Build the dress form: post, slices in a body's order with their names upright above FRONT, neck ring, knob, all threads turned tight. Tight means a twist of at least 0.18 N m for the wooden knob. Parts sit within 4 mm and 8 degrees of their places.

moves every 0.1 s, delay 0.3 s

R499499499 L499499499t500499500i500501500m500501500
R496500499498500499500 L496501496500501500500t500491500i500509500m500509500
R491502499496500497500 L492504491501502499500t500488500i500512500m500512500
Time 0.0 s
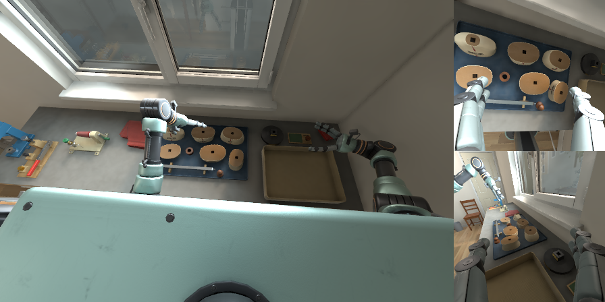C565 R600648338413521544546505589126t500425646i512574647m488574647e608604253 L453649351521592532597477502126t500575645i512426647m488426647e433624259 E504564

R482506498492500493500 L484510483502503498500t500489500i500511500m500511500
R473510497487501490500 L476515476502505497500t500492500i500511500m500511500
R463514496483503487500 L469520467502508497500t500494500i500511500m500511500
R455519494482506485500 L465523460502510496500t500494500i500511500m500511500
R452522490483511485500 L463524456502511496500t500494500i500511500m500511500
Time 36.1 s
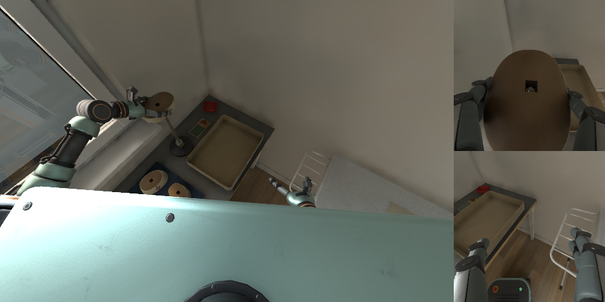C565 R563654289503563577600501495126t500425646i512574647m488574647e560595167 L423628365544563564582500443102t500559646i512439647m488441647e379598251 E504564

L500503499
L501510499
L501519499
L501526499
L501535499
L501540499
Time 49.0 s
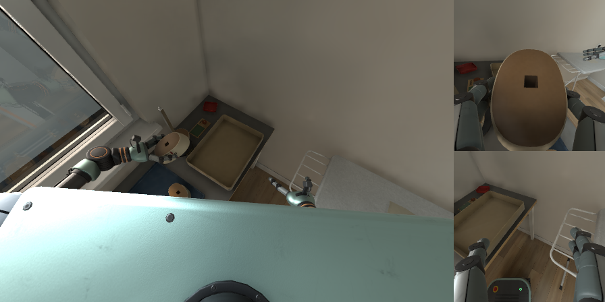C565 R563654289503563577600501495126t500425646i512574647m488574647e560595167 L439644325586535537545482413099t500556646i512442647m488438648e374592230 E504564

L537453506502504497500
L532454510502503500500
L518462518500499505500
L504471527499494509500
L487483535497489513500
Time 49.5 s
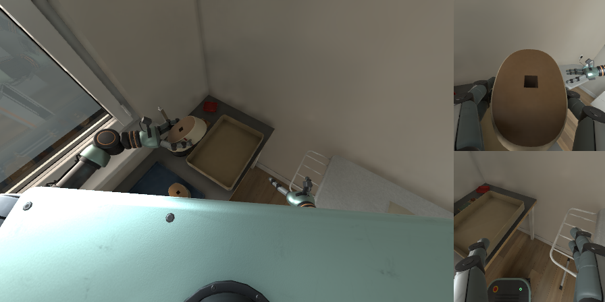C565 R563654289503563577600501495126t500425646i512574647m488574647e560595167 L460619327592526530535482408099t500556646i512442647m488438648e378597235 E504564

L474495539496485514500
L463503538496483514500
L456506536497483513500
L452508533497483513500
L452508529497484512500
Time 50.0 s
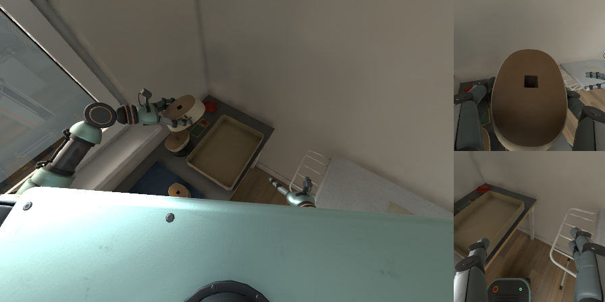C565 R563654289503563577600501495126t500425646i512574647m488574647e560595167 L455610344578545543553487416099t500556646i512442647m488438648e377597247 E504564

L456506525498485510500
L463505521498487508500
L474504514498491506500
L485502508499495504500
L493500504500497502500
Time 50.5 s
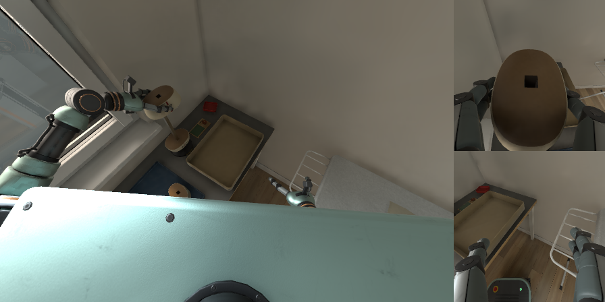C565 R563654289503563577600501495126t500425646i512574647m488574647e560595167 L430615361552562559577497436099t500556646i512442647m488438648e373590252 E504564

L498499501
hold
hold
hold
hold
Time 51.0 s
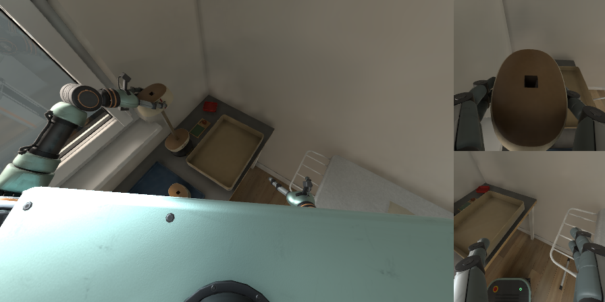C565 R563654289503563577600501495126t500425646i512574647m488574647e560595167 L423616365545565562581499442099t500556646i512442647m488438648e374591254 E504564

L501498498
hold
hold
L501499498
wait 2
L500500499
L500503499
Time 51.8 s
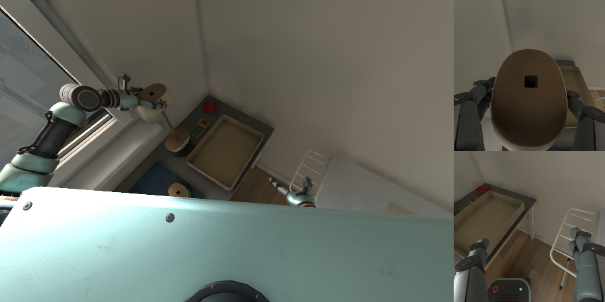C565 R563654289503563577600501495126t500425646i512574647m488574647e560595167 L423616365545565562581499442099t500556646i512442647m488438648e373590254 E504564

L501506499
L501509499501500500500
L501510499
L501510499
L501509499
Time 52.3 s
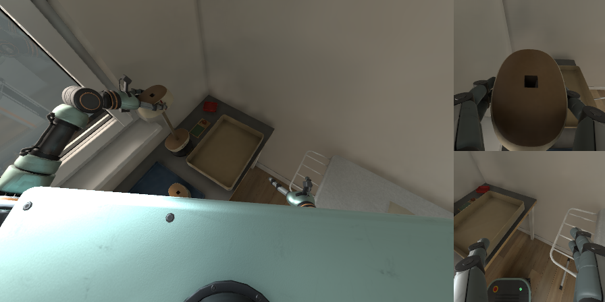C565 R563654289503563577600501495126t500425646i512574647m488574647e560595167 L423619364545565562581500442099t500556646i512442647m488438648e374591253 E504564

L501509499
L501509499
L501508499
L501507499
L501506499
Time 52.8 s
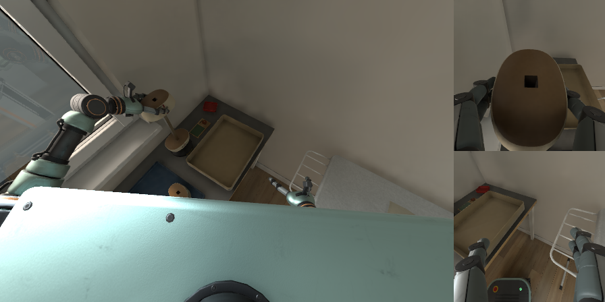C565 R563654289503563577600501495126t500425646i512574647m488574647e560595167 L423624365545564562581500442099t500556646i512442647m488438648e377595252 E504564

L501505499
L501502499
L501500499
hold
hold
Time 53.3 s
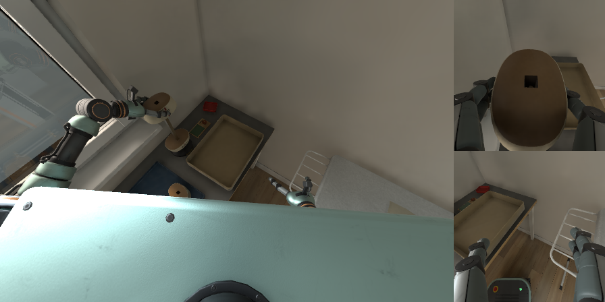C565 R563654289503563577600501495126t500425646i512574647m488574647e560595167 L423629365545564562581500442099t500556646i512442647m488438648e379598251 E504564

hold
L501503499
L501510499
L501519499
L501526499
L501534499
L501539499
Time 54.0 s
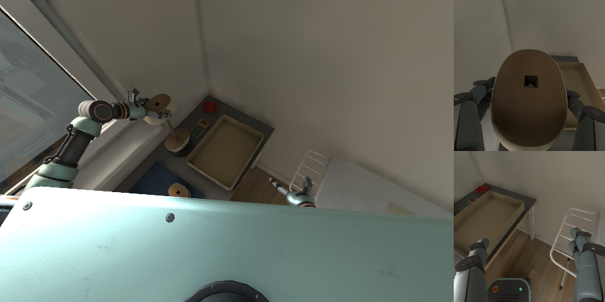C565 R563654289503563577600501495126t500425646i512574647m488574647e560595167 L423631365545564562581500442099t500556646i512442647m488438648e380600251 E504564

L501542498
L501540498500500500500
L500541499
L500541500
L501540499
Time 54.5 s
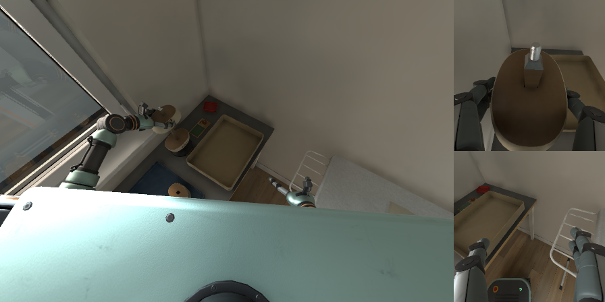C565 R563654289503563577600501495126t500425646i512574647m488574647e560595167 L423650365545564562581500441099t500556646i512442647m488438648e390609249 E504564

L501540499
L501541499
L500538499
L500533498
L500527499
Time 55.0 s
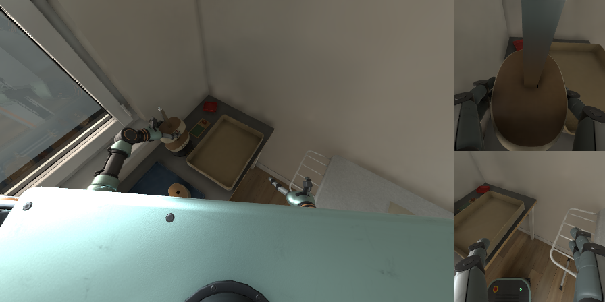C565 R563654289503563577600501495126t500425646i512574647m488574647e560595167 L423673364545564562581499441099t500556646i512442647m488438648e401616251 E504564

L501518499
L500511499
L500505499
L500502499
hold
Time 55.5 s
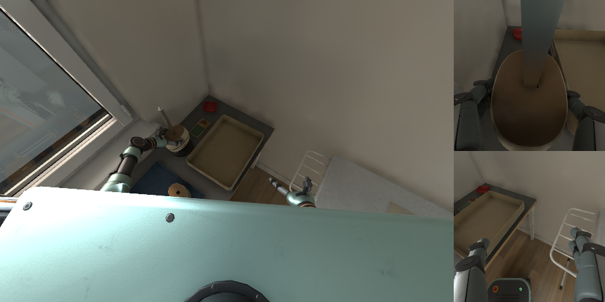C565 R563654289503563577600501495126t500425646i512574647m488574647e560595167 L423689364545564562581500441099t500556646i512442647m488438648e408618257 E504564

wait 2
L501502499t500483501i500514501m500513502
Lt500499500i500500501m500500501
Lt500501500i500499500m500498500
Lt500502500i500498500m500498500
Lt500503500i500497500m500497500
L500499499t500511500i500493500m500493500
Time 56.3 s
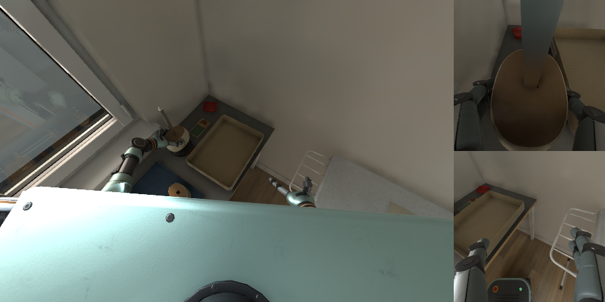C565 R563654289503563577600501495126t500425646i512574647m488574647e560595168 L423691365545564562581500442101t500557646i512441647m488437648e409619258 E504564

L498496496t500511500i500490500m500492500
L495492493t500509499i500493500m500495499
L492486487500501500500m500500499
L489480481500502500500m500502500
L487475473499506501500m500502500
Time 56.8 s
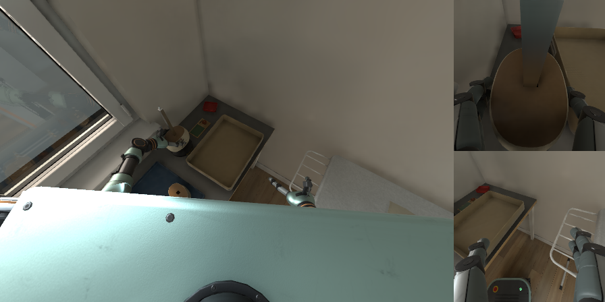C565 R563654289503563577600501495126t500425646i512574647m488574647e560595167 L423691364545564562581500442120t500568646i512432647m488428647e409619257 E504564

L488472465497511501500m500501500
L492472459495518502500
L497476459495522502500
L500485473497516501500
L501494489
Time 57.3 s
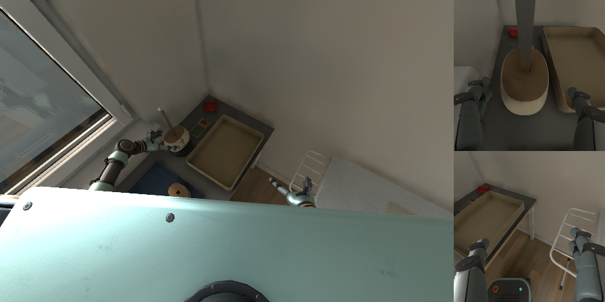C565 R563654289503563577600501495126t500425646i512574647m488574647e560595167 L417680352549566556576499435125t500572645i512429647m488430647e396614245 E504564

hold
hold
hold
L500499500
L499499500
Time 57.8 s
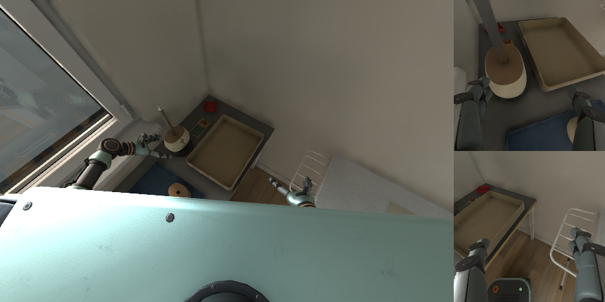C565 R563654289503563577600501495126t500425646i512574647m488574647e560595167 L417674340558570542560497420125t500572645i512429647m488430647e387607241 E504564

L499499501
hold
hold
hold
L502492481498513502500t500491501i500508500m500507500
